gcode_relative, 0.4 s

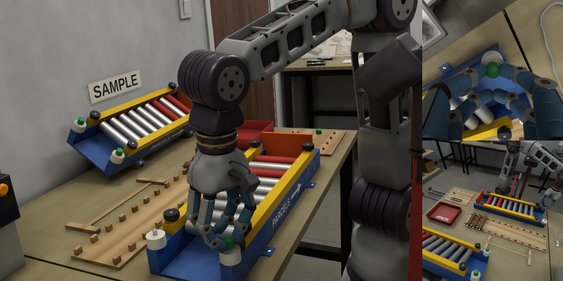R 501 370 90, 8 -4 -100, 47 88 0, 13, tips 19 -14 147, 18 15 146, -18 6 144, -18 -6 143. Camera 205 887 434, 48 -83 -30, -88 -47 -10

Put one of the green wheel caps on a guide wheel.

G91 G1 X0.1 Y0.0 Z-1.1 A0.0 B0.0 C0.0 S20.1
M100 (thumb) 0.0 -11.7 2.0
M100 (index) 0.0 15.7 4.3
M100 (middle) 0.0 7.4 1.3
M100 (ring) 0.0 -8.3 1.4
